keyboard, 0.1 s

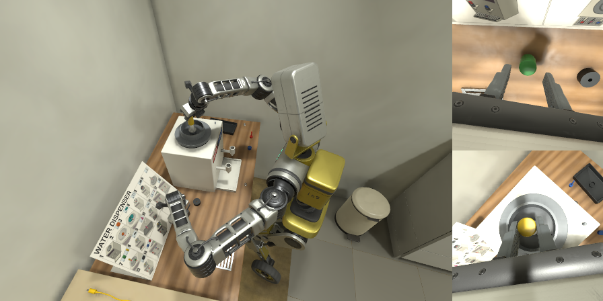R -170 645 754, -37 86 37, 70 0 71, 27. L -218 1006 422, 0 100 0, 37 0 93, 54. Base. Camera 1066, -1 76 65, 100 1 0

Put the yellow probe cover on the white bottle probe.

R> f2 x27
